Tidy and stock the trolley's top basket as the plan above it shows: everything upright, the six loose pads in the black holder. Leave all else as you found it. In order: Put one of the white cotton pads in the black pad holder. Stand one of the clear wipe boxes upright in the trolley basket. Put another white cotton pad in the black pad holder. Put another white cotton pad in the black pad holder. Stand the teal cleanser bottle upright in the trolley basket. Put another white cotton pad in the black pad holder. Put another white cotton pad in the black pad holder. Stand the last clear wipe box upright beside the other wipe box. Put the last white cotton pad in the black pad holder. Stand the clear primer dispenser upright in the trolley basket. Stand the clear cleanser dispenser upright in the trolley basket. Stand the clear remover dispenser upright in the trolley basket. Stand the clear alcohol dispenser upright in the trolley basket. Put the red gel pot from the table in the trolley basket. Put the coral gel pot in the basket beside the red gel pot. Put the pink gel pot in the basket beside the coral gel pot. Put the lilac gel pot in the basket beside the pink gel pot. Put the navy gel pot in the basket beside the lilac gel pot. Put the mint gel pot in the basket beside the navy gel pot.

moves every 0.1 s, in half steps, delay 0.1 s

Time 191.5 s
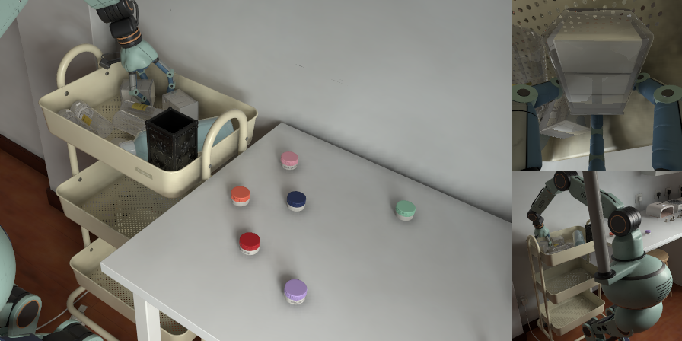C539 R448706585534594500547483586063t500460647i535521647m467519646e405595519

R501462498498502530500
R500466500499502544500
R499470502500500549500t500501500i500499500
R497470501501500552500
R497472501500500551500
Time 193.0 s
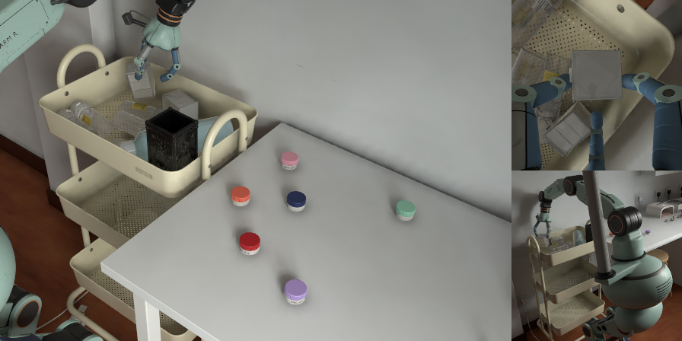C539 R445691585466594500548517586064t500460646i535521646m467519646e422605515

R496500500501506503500t500504499i496497499m503498499
R492502498505516504500i495496499m504498499
R485502499507530508500t500505499i494496499m504498499
R479502498508540511500m503498500
R474504498509544513500t500505500i495495499
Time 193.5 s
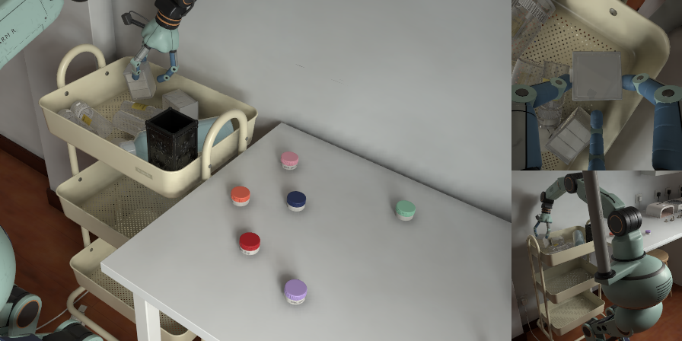C539 R443691585463593507557516580060t500461646i533521646m470517646e422600513

R474506498508544515500i496494499
R474506498509542518500
R477506498509540518500
R483504498506530514500
R487502498504520511500
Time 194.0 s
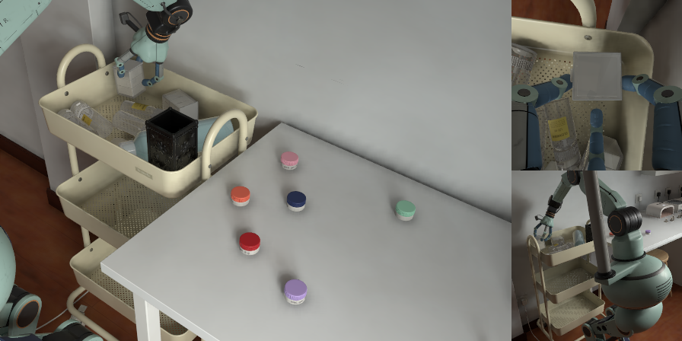C539 R436693585458585531582521553058t500461647i533521646m471516646e422590507

R493500501502510505500
hold
hold
hold
R500506504499498502500i497493499
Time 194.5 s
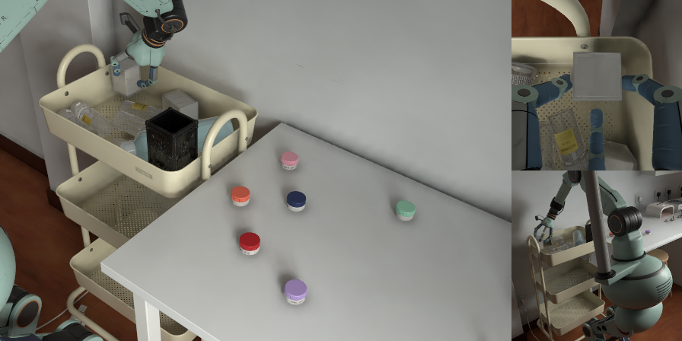C539 R435693585457583536586524546058t500461647i533521646m471516646e421588506

R497512512
R496520518499498502500
R495524520
R497520512500498500500
R500512504t500503499i497495499
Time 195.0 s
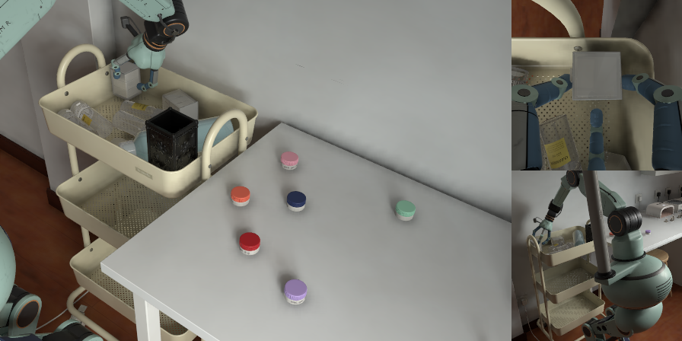C539 R434697589455582535584526547058t500461647i534520646m471516646e422593509

R502506501t500501500i499498500
R500502500t500499500i501501500m499501500
Rt500497500i503502500m497502500
Rt500495500i505502500m495503500
Rt500493500i507503500m490506501
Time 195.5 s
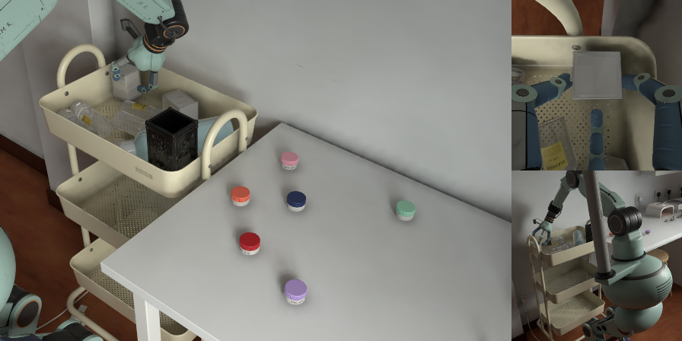C539 R433699589455583535584526547063t500459647i535522646m470517646e422595510

Rt500496500i504501500
hold
Rm497502500
hold
hold
R500488500
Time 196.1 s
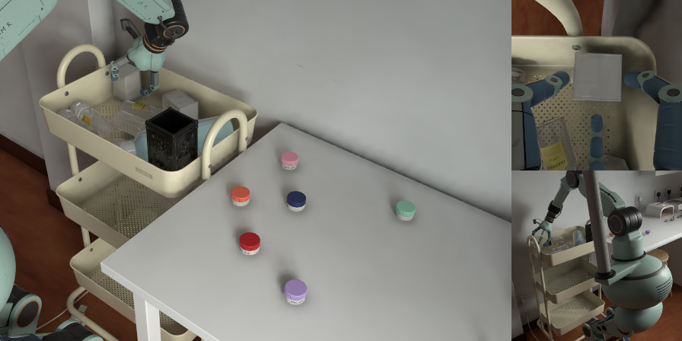C539 R434699589455583535584526547076t500454647i540523646m460523647e422595510

R501474498
R500466491500494496500
R498466481501488489500
R496476467502478483500
R496490454502470479500t500506500i495497500m505497500
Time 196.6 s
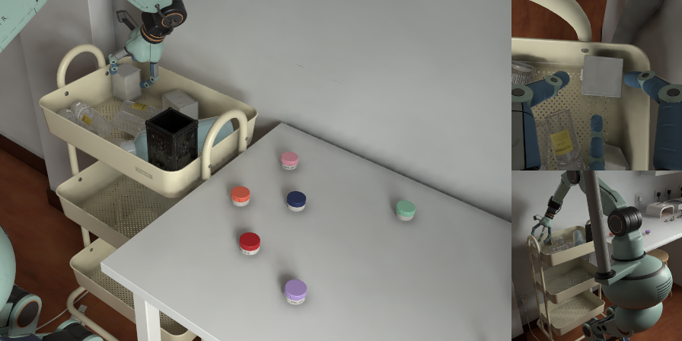C539 R433691586458585533583521552077t500454647i540523646m460523647e421589508

R494498448501466476500t500512500i490494500m510494500
R494500448501466476500t500512500i490494500m510494500
R494502448498464477500t500513500i490494500m511494500
R494502448497462479500t500512500i490494500m511494500
R494502448497462479500t500506500i491495500m509495500
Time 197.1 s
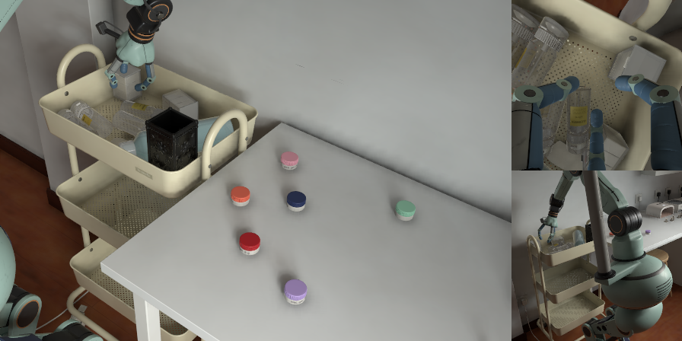C539 R432691572469593521564504576049t500469647i529517646m472516647e416579503

R494502448496464480500t500505500i496498500m505497500
R494504448494462481500m501499500
R496504449494462481500t500506498i496498498m505497498
R494504448494462481500t500501500i498499500m501499500
R493504450493464483500
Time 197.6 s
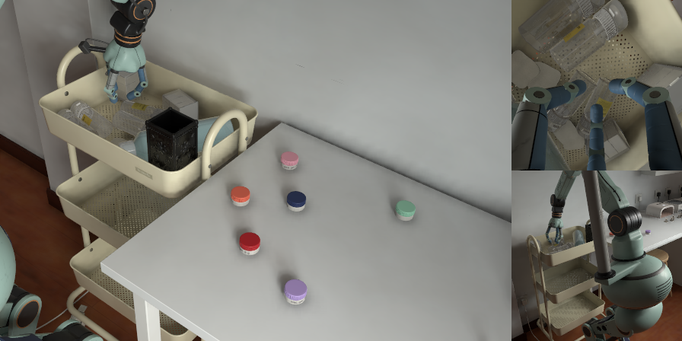C539 R431692558481598509534498594031t500477646i522513646m480512646e411572499

R494506448492462485500
R496508449491460487500t500499500
R495508451488460488500
R493510450488462488500
R493512450487462489500
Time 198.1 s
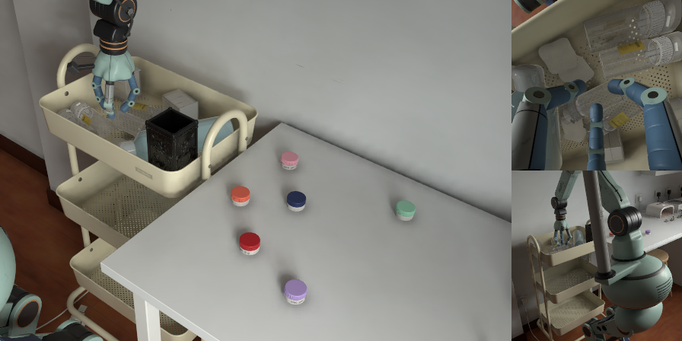C539 R430694543494600496498504600032t500476647i521512647m479512647e407567496

R495514451486462489500
R495520455485462490500
R495524460487464491500
R498522472487472494500
R497518483491480496500
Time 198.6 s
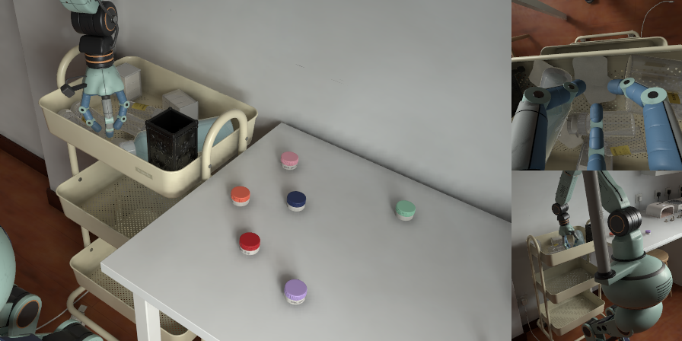C539 R429700531506599484465517592032t500476647i521512647m479512647e404566496

R499510493
R499504497498498499500
hold
hold
R501504498505500503500t500501500m501500500
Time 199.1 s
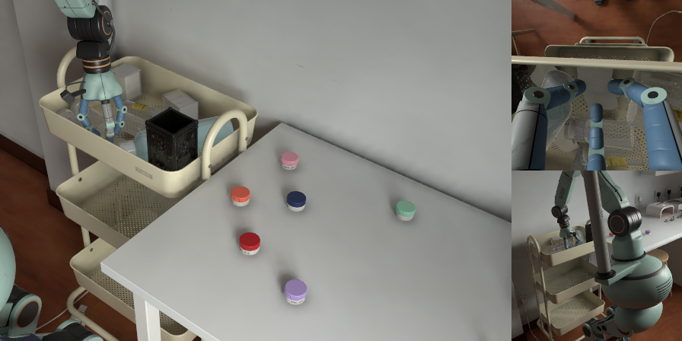C539 R429701530509598481460521589032t500476647i521512647m479512647e404567498

R504508497513500506500i499499500
R504516497522500511500
R504524497525500512500
R506534496520500510500
R504538497512500503500
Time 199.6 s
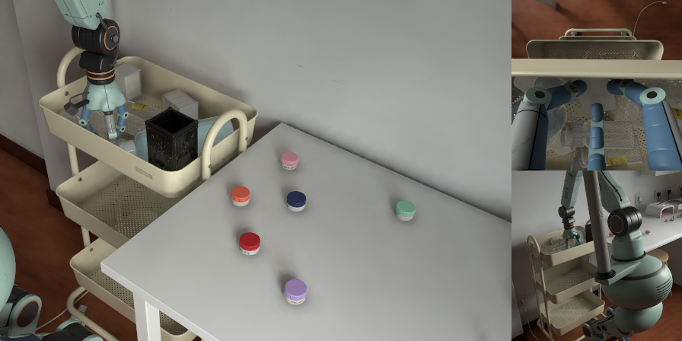C539 R429706529501600496459504591031t500477647i520512646m480512647e407567495

R501530498
R500518500502500501500
R500510500
hold
Rm499500500
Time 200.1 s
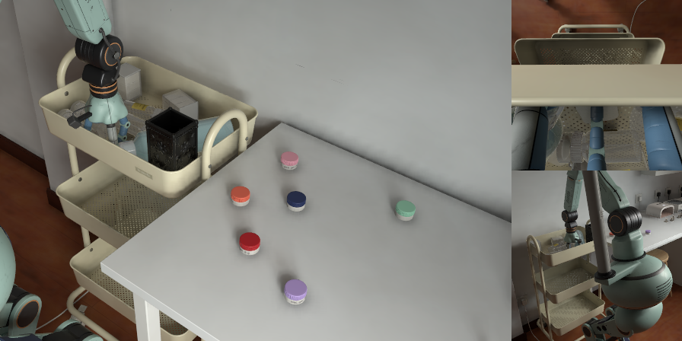C539 R430711529500600500459500591030t500477647i520511646m480512646e410570498

Rt500505500i496498500m504497500
hold
Rt500505500i496498500
Rt500505500i496498500m504498500
Rt500505500i496498500m504498500
Rt500505500i496498500m504498500
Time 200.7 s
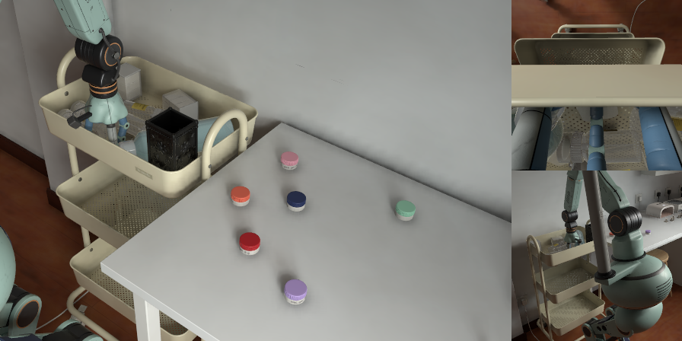C539 R430711529500600500459500591020t500482647i516509647m485509646e410570498

Rt500505500i496498500m504498500
Rt500505500i496497500m504498500
Rt500505500i496497500m504498500
Rt500506500i495497500m504497500
Rt500506500i495497500m505497500
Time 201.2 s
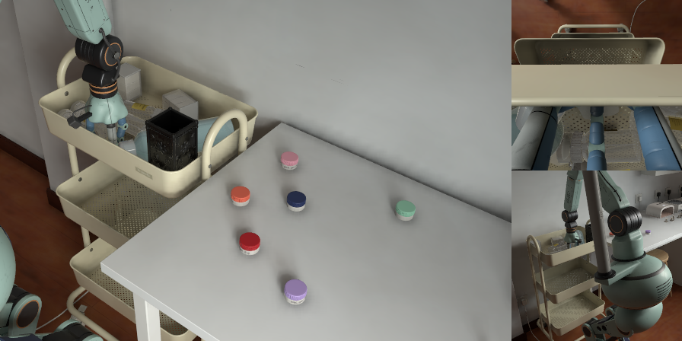C539 R430711529500600500459500591009t500489647i511506647m489507647e410570498

Rt500502499i494497499m503498499
Ri493496499m501499499
Rt500505498i496498498m504497498
Rt500509496i492496495m508495496
Rt500512495i489494493m512493494
R500502500t500513494i486492491m514491492
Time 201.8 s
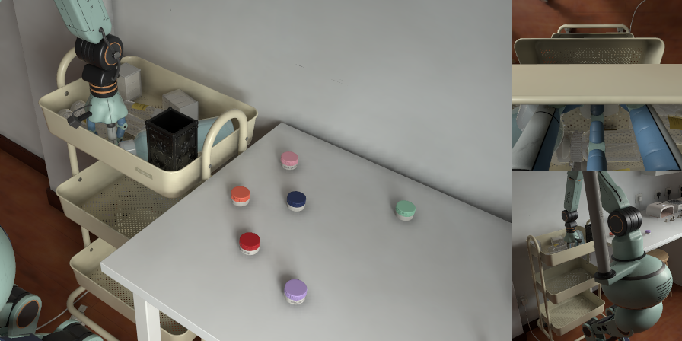C539 R430711529500600500459500591005t500490648i509506648m490507648e410570497

R500494500t500513494
R500484500
R498466499
R498454499
R500460500
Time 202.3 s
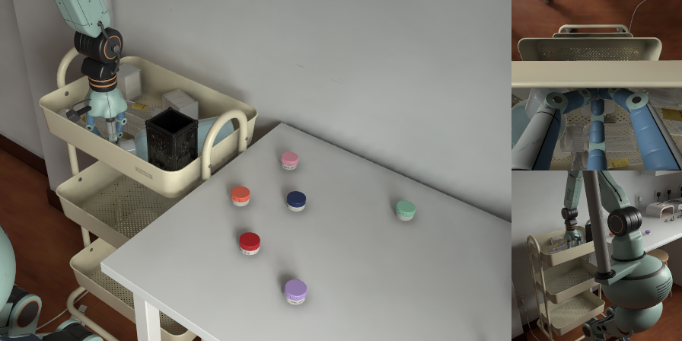C539 R430706529500600500459500591005t500491648i509506648m491507647e409567495

R501474503
hold
R500496500
hold
hold
R504482506500498500500
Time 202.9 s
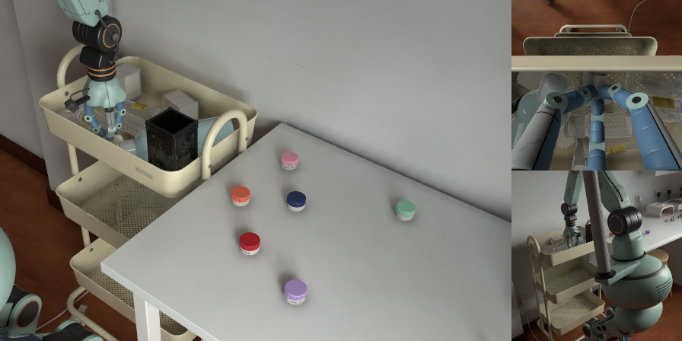C539 R430701529500600500459500591005t500491648i509506648m491507647e407563492

R509460513
R517436520500496500500
R530416521500494500500
R544406510500492500500
R554410495500494500500
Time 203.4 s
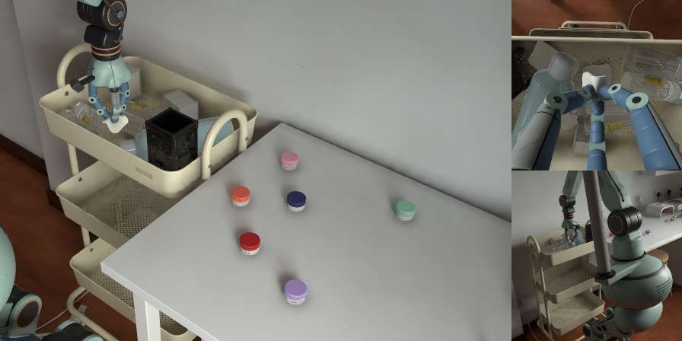C539 R433688533500600500456500590005t500491648i508506648m491507647e404558486

R563418480500494500500
R571424468499492502500
R575430461499492502500
R574436458498494499500
R576436455499494497500
